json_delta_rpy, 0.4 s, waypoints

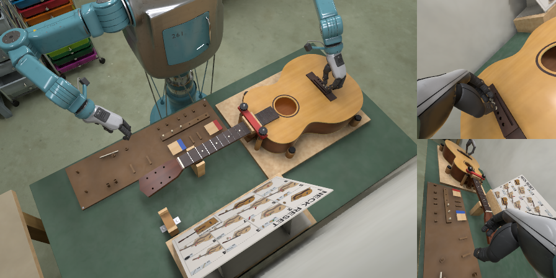R 365 -401 204, 0 0 -100, 77 64 0, 41, tips 15 19 125, 24 74 126, 6 74 125. L 554 385 140, 0 0 -100, -100 -1 0, 10, tips 14 -34 124, 24 -59 126, 7 -59 125. Base. Camera 919 -389 1089, -38 24 -89, 52 85 0

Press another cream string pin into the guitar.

{"right": {"position": {"x": 0.9, "y": 0.5, "z": 0.0}, "thumb": {"thumb_x": -0.2, "thumb_y": 0.0, "thumb_z": 0.0}, "middle": {"middle_x": 0.0, "middle_y": 0.1, "middle_z": -0.5}}, "left": {"position": {"x": -3.2, "y": -9.7, "z": 13.8}, "rotation": {"roll": 0.0, "pitch": 0.2, "yaw": -1.0}, "thumb": {"thumb_x": 2.0, "thumb_y": -1.0, "thumb_z": 0.0}, "index": {"index_x": 0.0, "index_y": 0.1, "index_z": 0.0}, "middle": {"middle_x": 0.0, "middle_y": -0.1, "middle_z": 0.0}}}
